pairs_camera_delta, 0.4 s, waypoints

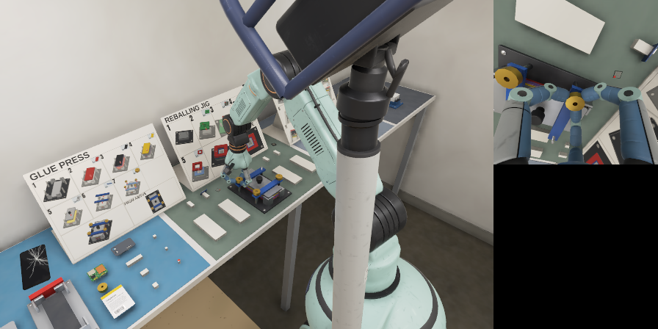R -28 66 1233, 2 80 60, -61 -46 65, 20, tips 0 -19 132, 16 8 132, -15 9 132. Base. Camera 839, -1 -80 -59

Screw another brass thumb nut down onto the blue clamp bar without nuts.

position x=+0 y=+1 z=-1 rotation rx=+0.8 ry=+44.5 rz=+32.9 grip=-15 thumb thumb_x=+0 thumb_y=+7 thumb_z=-4 index index_x=-8 index_y=-6 index_z=-5 middle middle_x=+8 middle_y=-6 middle_z=-6 | base forward=+0 left=+0 turn_left=+0.0
